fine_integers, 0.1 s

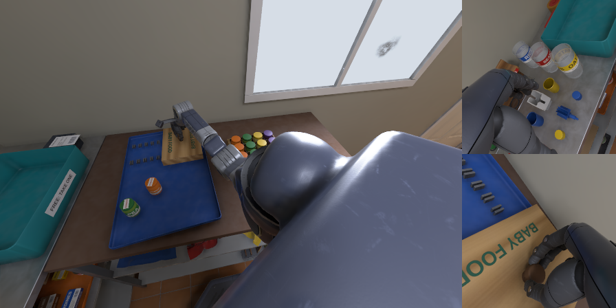R 674 -467 79, -1 0 -100, 94 -34 -1, 20, tips 16 28 124, 24 62 125, 6 65 125, -10 40 60, -21 39 54. L 430 355 346, 0 0 -100, -99 -15 0, 96, tips 15 12 123, 21 -106 124, 4 -106 125, -13 -107 122, -28 -104 102. Base. Head -56 47. Camera 79 -66 663, 38 -56 -73, -83 -56 0
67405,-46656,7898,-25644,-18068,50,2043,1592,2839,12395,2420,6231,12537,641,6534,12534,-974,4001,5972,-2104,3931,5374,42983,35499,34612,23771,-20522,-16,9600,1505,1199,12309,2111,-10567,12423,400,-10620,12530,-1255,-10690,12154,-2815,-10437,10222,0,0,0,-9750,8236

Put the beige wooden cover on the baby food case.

66906,-46984,11805,-25665,-18075,31,557,1692,4639,11796,2220,5431,12237,541,5534,12134,-974,4101,5672,-2104,4031,5174,42943,35520,34630,23771,-20521,-28,9600,1505,1199,12309,2111,-10567,12423,400,-10620,12530,-1255,-10690,12154,-2815,-10437,10222,13,0,-1,-9750,8236
